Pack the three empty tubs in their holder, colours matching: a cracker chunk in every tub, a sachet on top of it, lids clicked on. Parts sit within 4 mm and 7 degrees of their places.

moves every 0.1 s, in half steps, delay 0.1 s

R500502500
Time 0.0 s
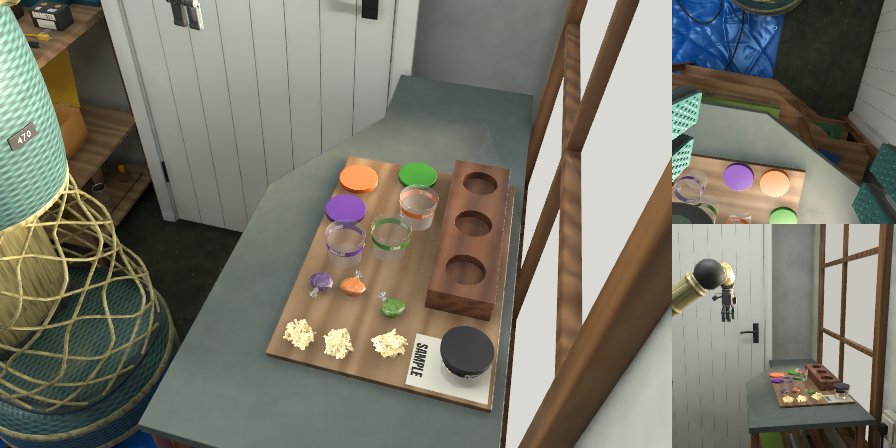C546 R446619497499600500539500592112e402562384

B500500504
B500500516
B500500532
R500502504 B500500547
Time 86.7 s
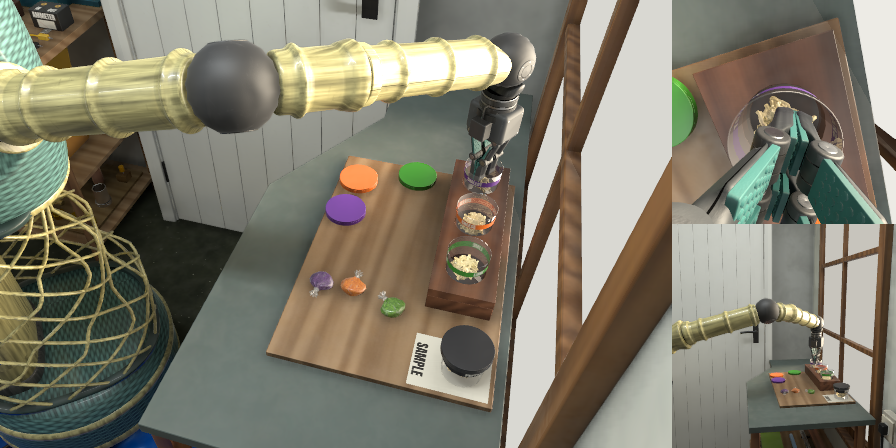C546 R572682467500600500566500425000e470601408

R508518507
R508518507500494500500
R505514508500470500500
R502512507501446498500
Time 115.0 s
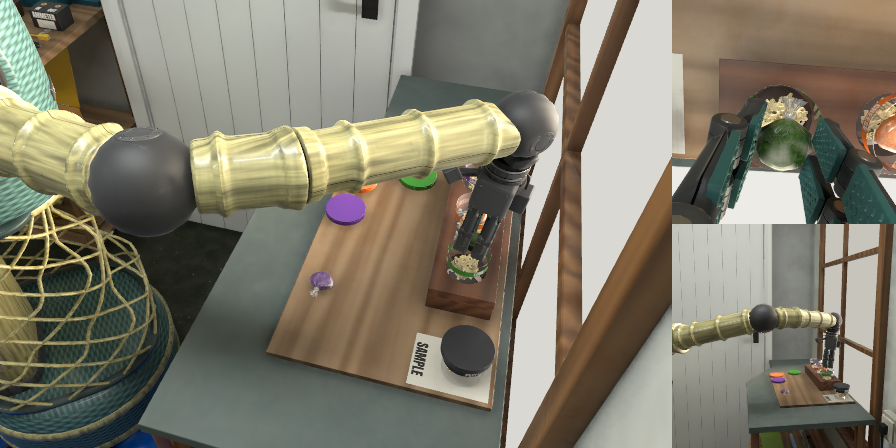C546 R558673414491599505547500588037e451605369

R499518497
R498514499
R498508499
R500504500
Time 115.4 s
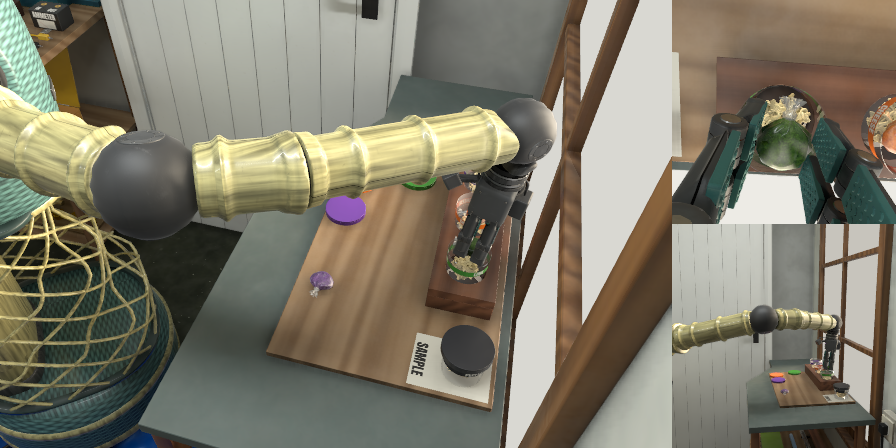C546 R558676413491599505547500588037e451606368

hold
hold
R497502501500500500517
hold
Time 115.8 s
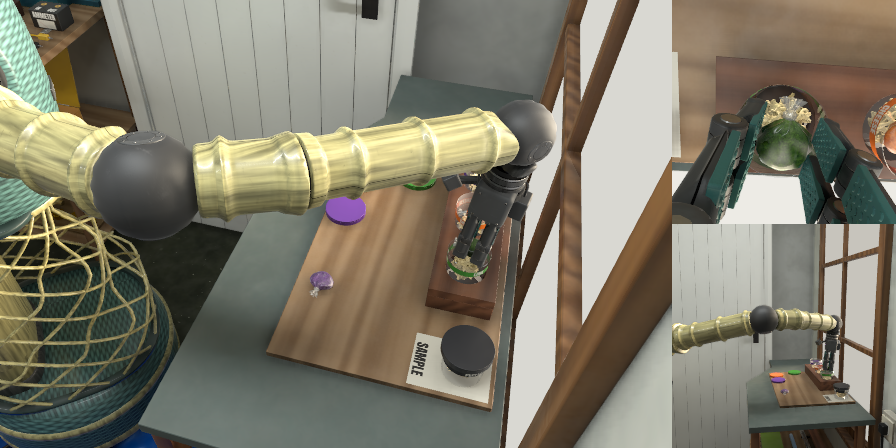C546 R558676413491599505547500588037e451606368

R500500500
hold
hold
hold
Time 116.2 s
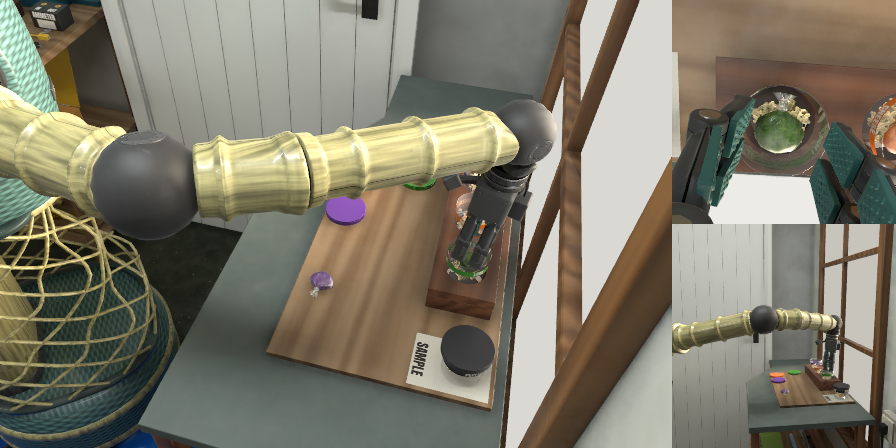C546 R558676413491599505547500588054e451606368

hold
hold
R485486501500508500500
R468472501497520501500
R436472500497538501500
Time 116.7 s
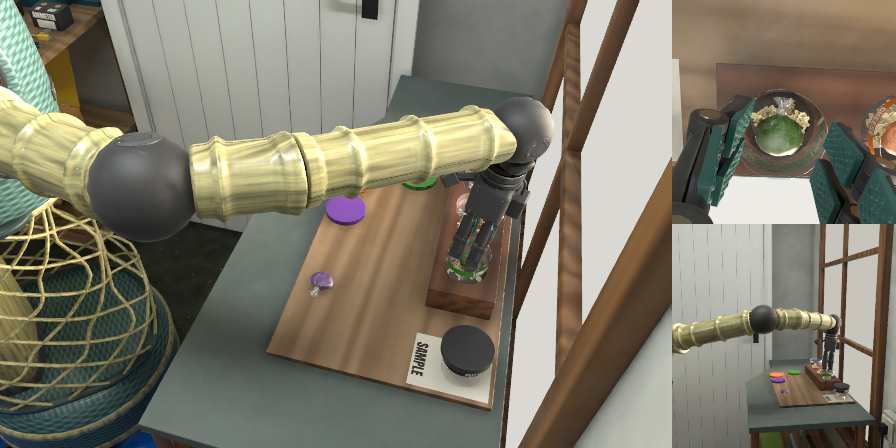C546 R556674414491599505551500586054e450606367

R408484500497554501500
R394496499497566501500
R391504500496572500500
R390512504496574500500
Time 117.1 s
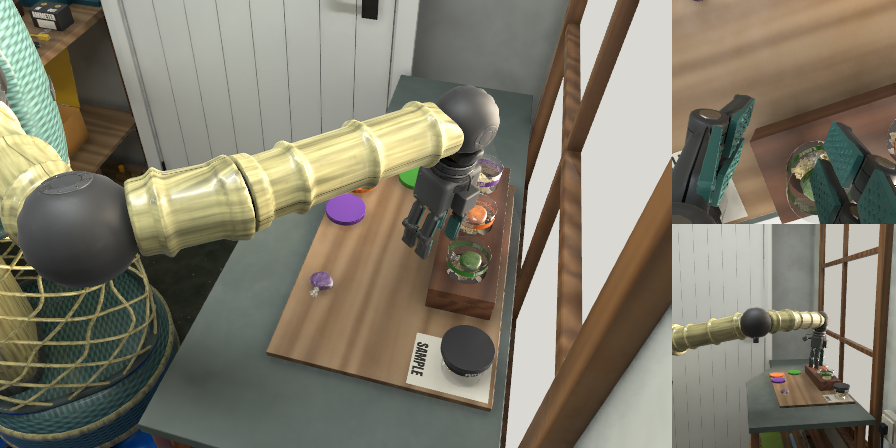C546 R537671413494600506581502558054e437607353

R390518504496574500500
R391526500496572500500
R394532499496572500500
R399542501496570500500
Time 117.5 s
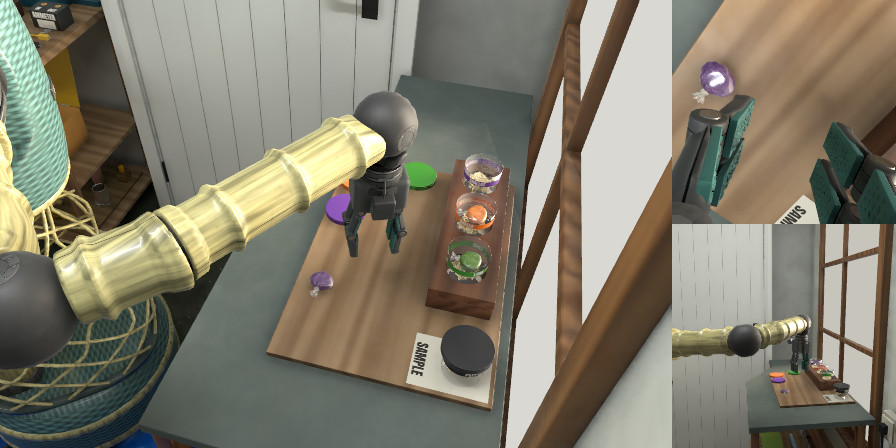C546 R513675414498600504600502507054e422620338

R408550502494564500500
R434552501496550500500
R461548501497532501500
R485532501497516501500
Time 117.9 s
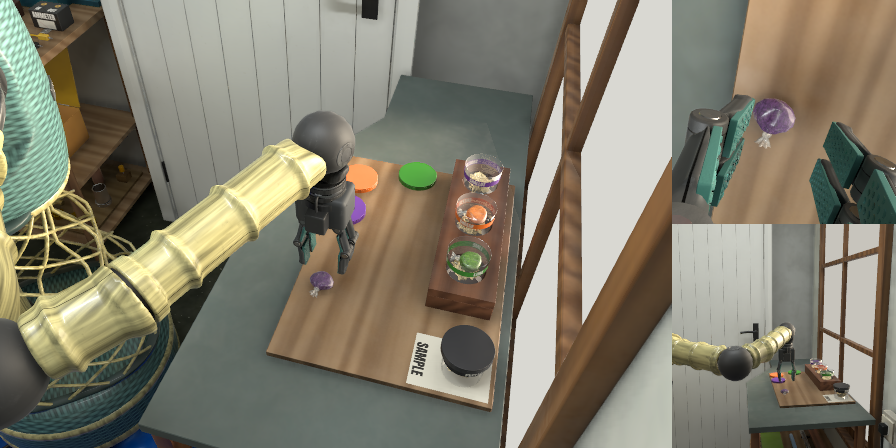C546 R497684414501600501594500465054e411637330

hold
hold
hold
R497524497
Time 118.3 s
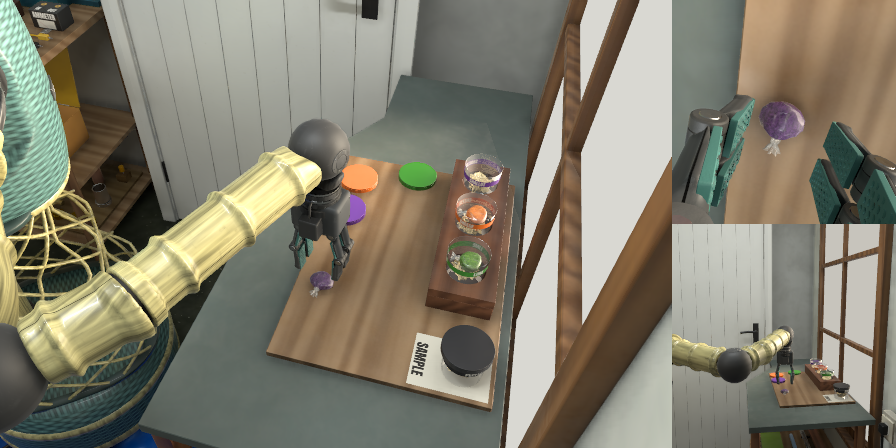C546 R495687414500600500592500461054e410639329

R495544496
R497550497
R498544499
R497534501
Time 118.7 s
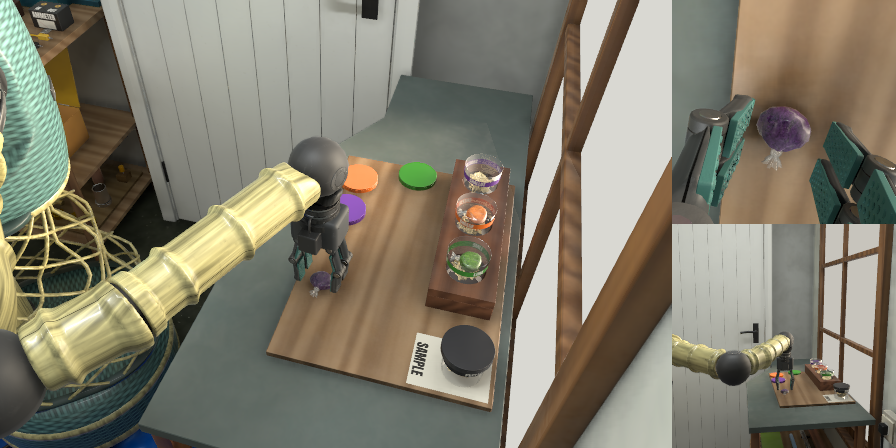C546 R495695414500600500592500461054e409641329

R499524502
R500512500
hold
hold
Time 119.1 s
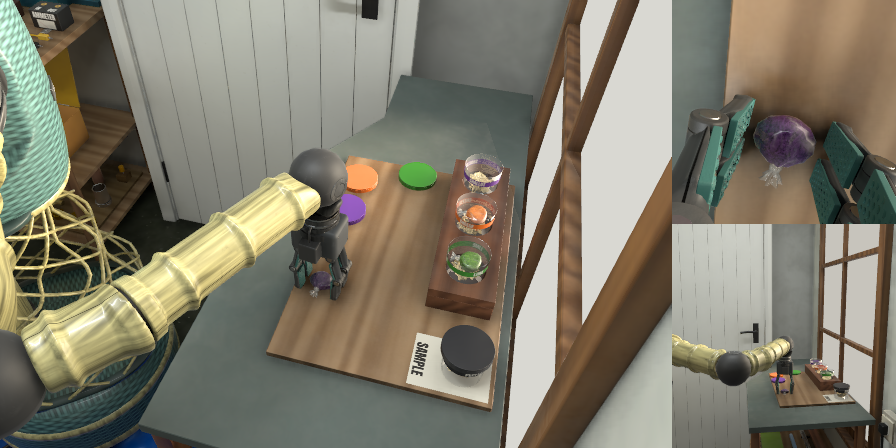C546 R495699414500600500592500461054e409641329

hold
R500502500500500500483
hold
hold
hold
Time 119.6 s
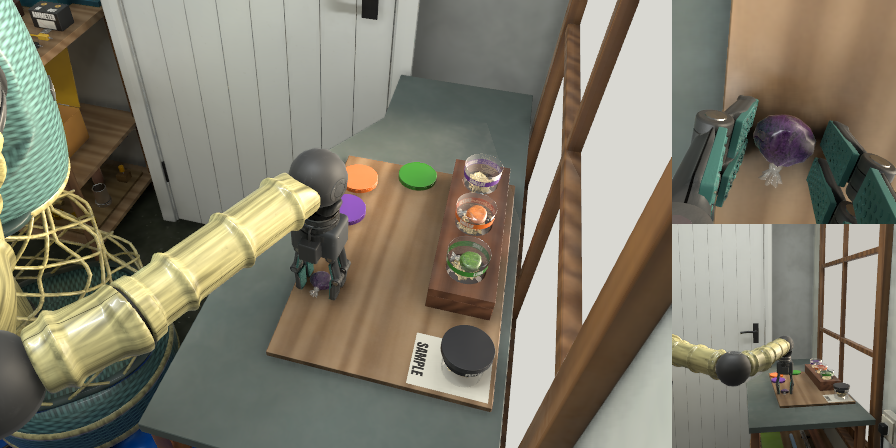C546 R495699414500600500592500461041e409641329

hold
hold
R504480506500504500500
R515458512500512500500
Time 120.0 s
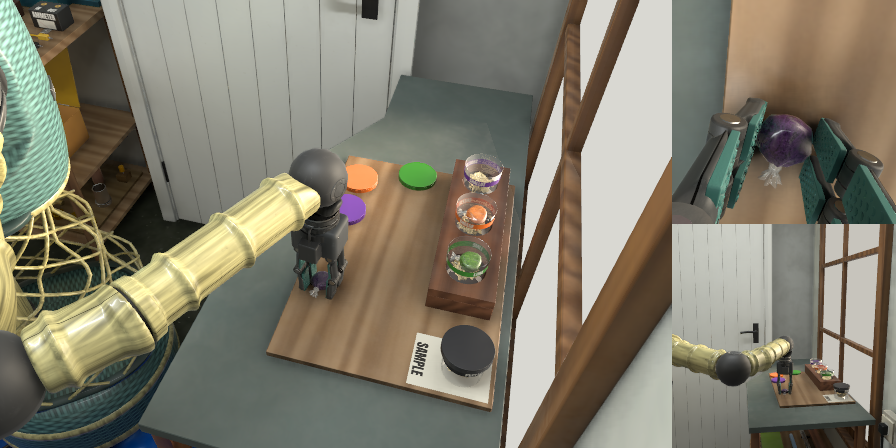C546 R495699414500600500592500461038e409641329

R537442526502520501500
R557438542501528503500
R572444552499538504500
R579452559499544502500
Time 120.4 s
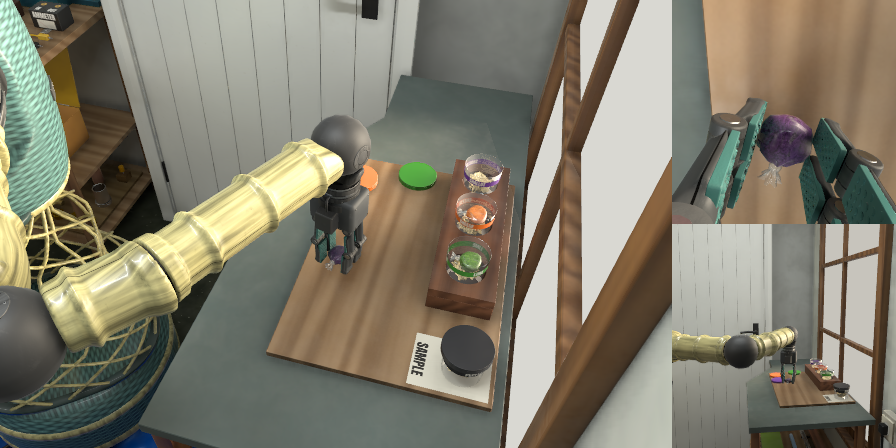C546 R504687420499600500584501446038e417628334

R582460560499546502500
R585464559501548503500
R586470561501548503500e568434582
R586472561499548502500
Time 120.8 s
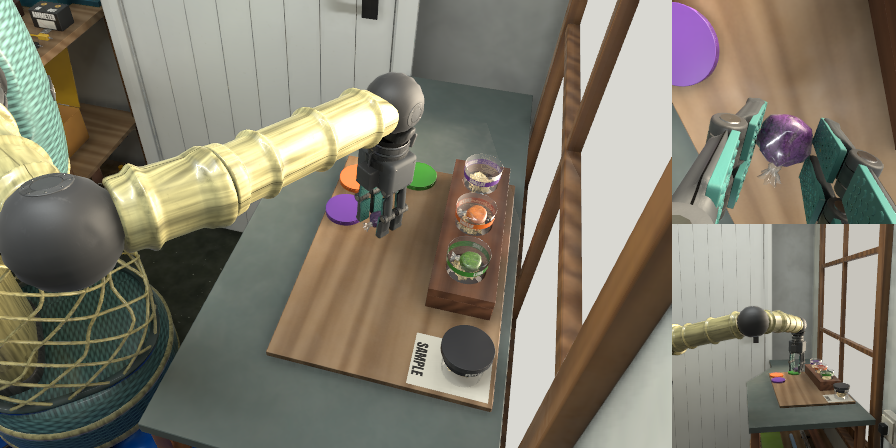C546 R522678433496600500560503420038e434606351

R585476559499546502500
R587478560499546502500
R586482561497548501500
R586486561497548501500
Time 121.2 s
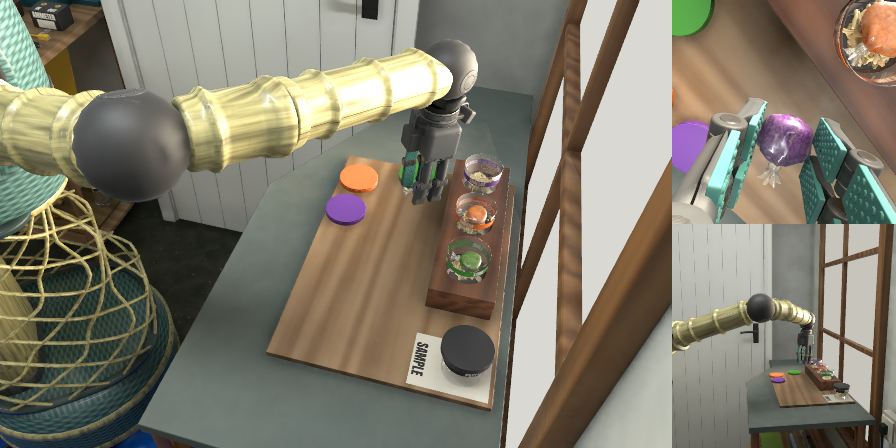C546 R541672447493600501528503404038e449595371

R589488560497548501500
R589490560497546501500
R587496560497540501500
R584504556497532501500
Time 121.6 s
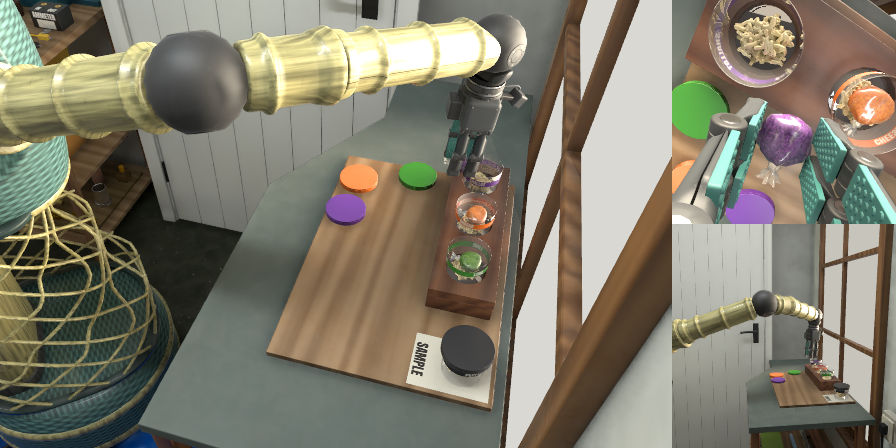C546 R560670461492600501494501400038e462592395

R565516543498524499500
R543522527499516497500
R521516508
R507506498501502498500
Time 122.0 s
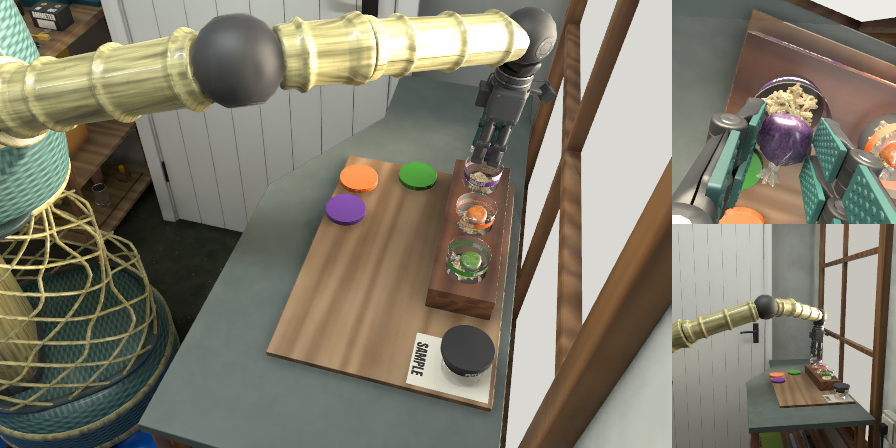C546 R573672470491600501478499402038e470597415

hold
hold
hold
hold
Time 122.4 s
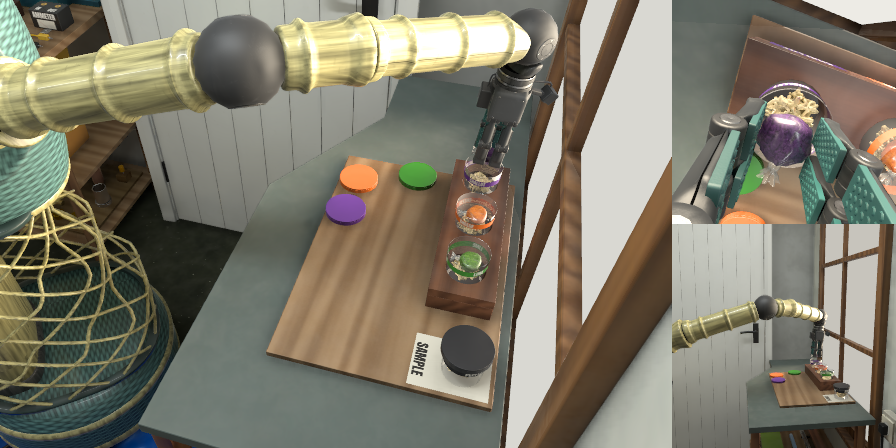C546 R573673470492600502478500402038e471597416

R498500495
hold
R500502496
hold
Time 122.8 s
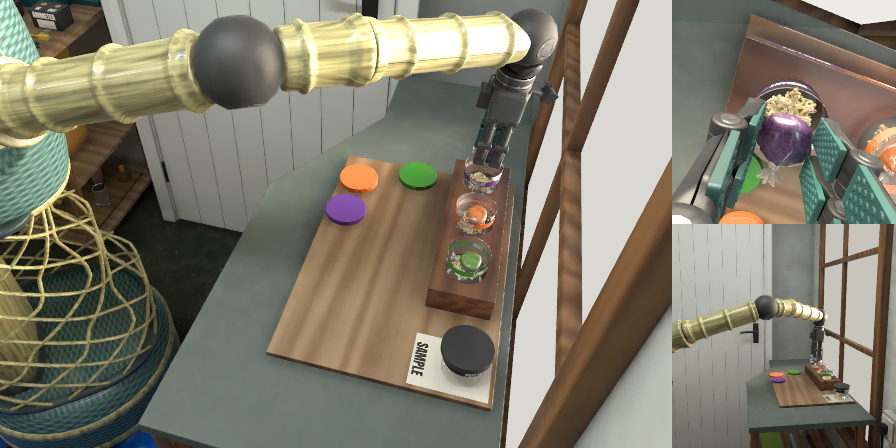C546 R573672469492600502478500402038e471597416

hold
R498500499
R498504499
R497514501
R497520501
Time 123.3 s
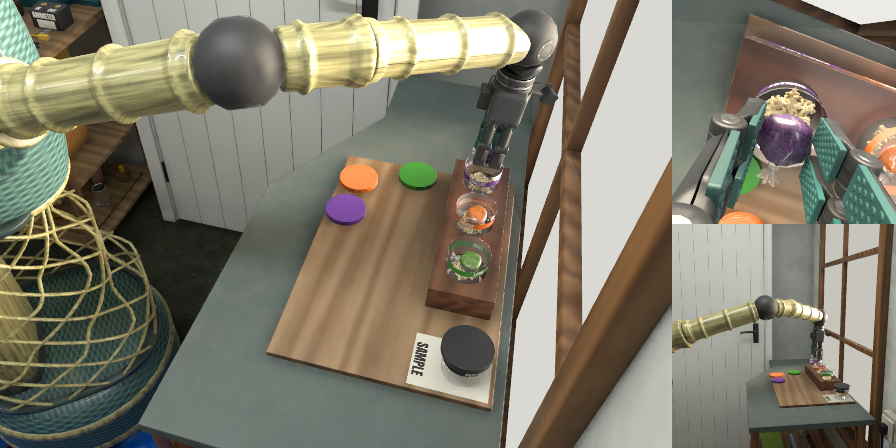C546 R573673469492600502478500402038e471597415

R498518499
R498510499
R498504499
hold
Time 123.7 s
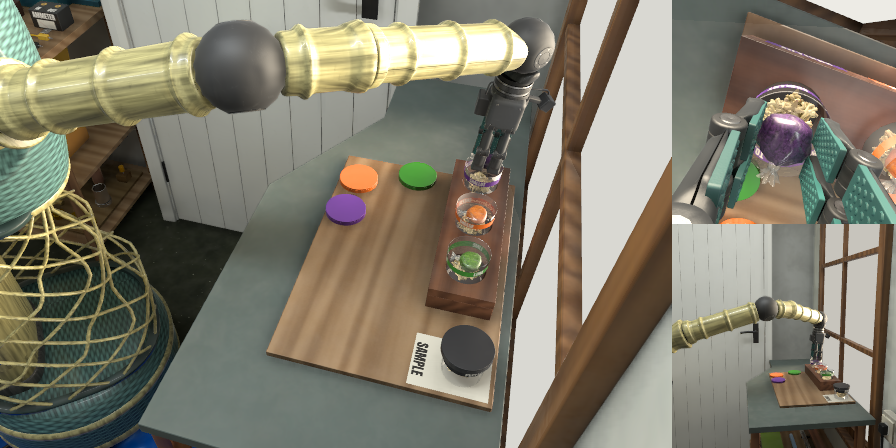C546 R573676469492600502478500402038e471599415

hold
hold
hold
R499502502
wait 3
R498500499500500500516
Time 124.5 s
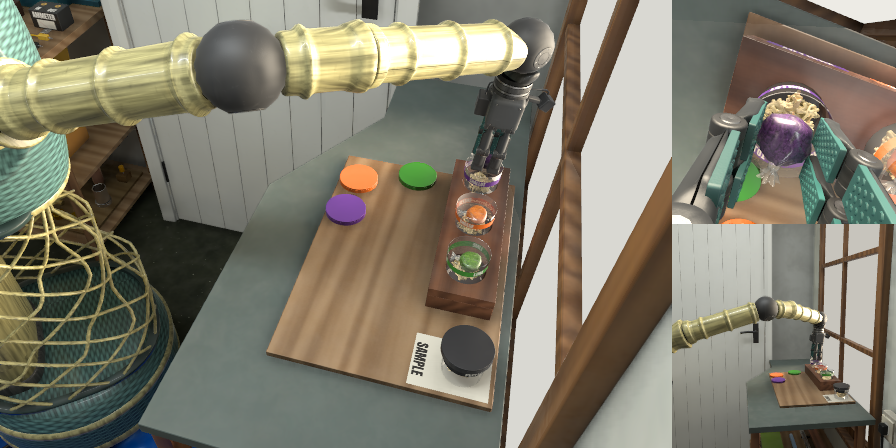C546 R573676469492600502478500402038e471599415

hold
hold
hold
hold
